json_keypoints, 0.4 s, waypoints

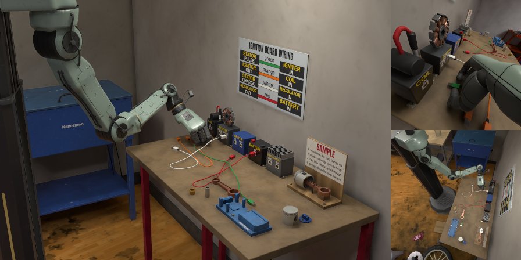R 610 297 -2, 36 10 -93, 34 -94 3, 16, tips 22 32 129, 23 80 130, 8 53 87, -13 48 78. Base. Camera 217 -1505 734, 18 92 -35, 98 -19 0
{"arm": {"points": [566.2, 285.0, 109.5, 603.7, 313.8, -2.2, 615.9, 280.4, -1.1], "thumb": [22.4, 32.0, 128.6], "index": [23.0, 80.5, 130.2], "middle": [7.9, 52.9, 86.9], "ring": [-13.4, 48.4, 77.9]}, "base": [0.0, 0.0, 0.000]}

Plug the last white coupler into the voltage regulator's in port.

{"arm": {"points": [566.2, 285.2, 116.4, 603.7, 313.7, 4.7, 615.8, 280.7, 5.8], "thumb": [22.3, 32.0, 128.7], "index": [22.6, 80.3, 130.2], "middle": [7.9, 52.4, 89.5], "ring": [-13.3, 48.2, 79.6]}, "base": [0.1, 0.0, 0.000]}
